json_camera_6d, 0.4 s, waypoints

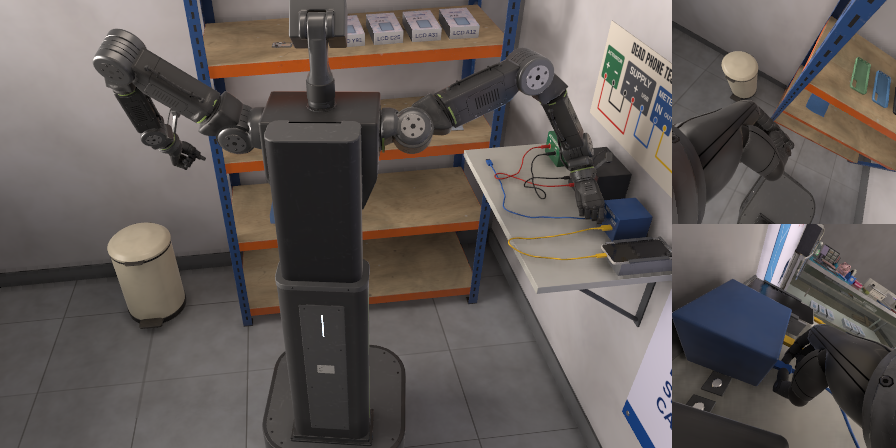R 695 -10 1624, 28 78 55, -4 59 -81, 0, tips 13 30 89, 15 48 91, 6 38 52, -8 36 47, -18 35 43. L -393 -192 1787, 82 32 46, 53 -14 -84, 0, tips 18 -37 68, 15 -40 105, 5 -37 63, -8 -33 56, -19 -32 50. Base. Camera 1026, -4 -80 -60
{"right": {"position": [0.695, -0.010, 1.624], "rotation": [0.958, -0.205, -0.201, -0.044, 0.588, -0.808], "gripper": 0.000, "thumb": [0.013, 0.030, 0.089], "index": [0.015, 0.048, 0.091], "middle": [0.006, 0.038, 0.052], "ring": [-0.008, 0.036, 0.047], "little": [-0.018, 0.035, 0.043]}, "left": {"position": [-0.393, -0.192, 1.787], "rotation": [0.205, -0.935, 0.290, 0.528, -0.144, -0.837], "gripper": 0.000, "thumb": [0.018, -0.037, 0.068], "index": [0.015, -0.040, 0.105], "middle": [0.005, -0.037, 0.063], "ring": [-0.008, -0.033, 0.056], "little": [-0.019, -0.032, 0.050]}, "base": [0.000, 0.000, 0.000]}

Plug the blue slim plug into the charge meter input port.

{"right": {"position": [0.701, -0.011, 1.625], "rotation": [0.949, -0.180, -0.260, -0.108, 0.589, -0.801], "gripper": 0.000, "thumb": [0.020, 0.052, 0.075], "index": [0.022, 0.026, 0.074], "middle": [0.006, 0.038, 0.052], "ring": [-0.009, 0.036, 0.047], "little": [-0.018, 0.035, 0.043]}, "left": {"position": [-0.392, -0.192, 1.787], "rotation": [0.206, -0.935, 0.290, 0.530, -0.143, -0.836], "gripper": 0.000, "thumb": [0.018, -0.037, 0.068], "index": [0.015, -0.040, 0.105], "middle": [0.005, -0.037, 0.063], "ring": [-0.008, -0.034, 0.056], "little": [-0.019, -0.032, 0.051]}, "base": [0.000, 0.000, 0.000]}
